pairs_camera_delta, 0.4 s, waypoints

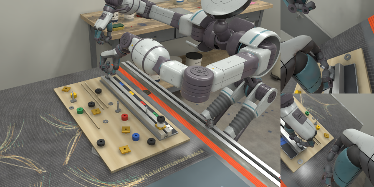R -201 -280 1678, -1 85 52, -63 40 -67, 3, tips 24 41 133, 26 76 136, 9 54 92. L -179 -105 1610, -24 88 42, 81 42 -42, 0, tips 25 -46 133, 28 -69 136, 9 -56 79. Base. Camera 806, 1 -86 -52

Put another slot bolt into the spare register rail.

R: position x=+0 y=+0 z=+0 grip=+1 thumb thumb_x=+0 thumb_y=-1 thumb_z=+0 index index_x=+0 index_y=+0 index_z=+0 middle middle_x=+0 middle_y=+0 middle_z=+0 | L: position x=+2 y=+2 z=+4 rotation rx=+0.0 ry=+0.0 rz=+0.0 thumb thumb_x=+1 thumb_y=-4 thumb_z=-1 index index_x=+0 index_y=+4 index_z=-3 middle middle_x=+0 middle_y=+0 middle_z=+0 | base forward=+0 left=+0 turn_left=+0.0
